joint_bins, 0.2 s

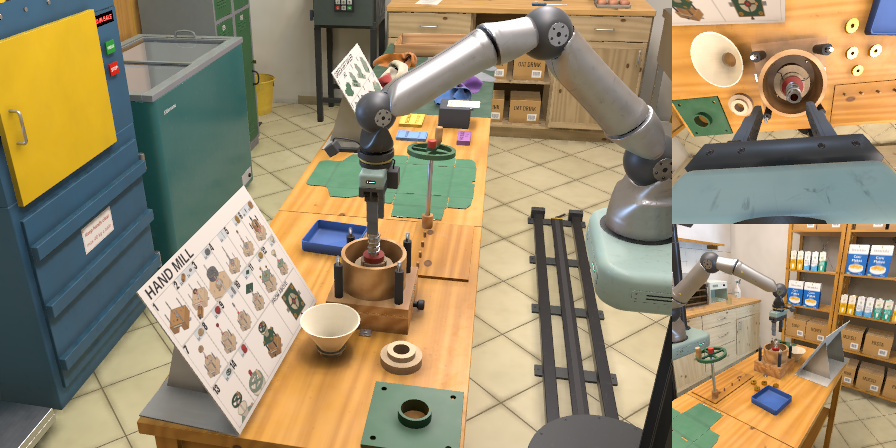R joints -16 39 14 77 -10 66 32, 588 256 222, 0 0 -100, 0 -100 0, 63. Torso joints 576. Base. Camera 382 1473 851, 20 -87 -46, -98 -22 -2

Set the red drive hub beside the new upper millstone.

132 130 127 131 128 123 123 145 128 128 128 128
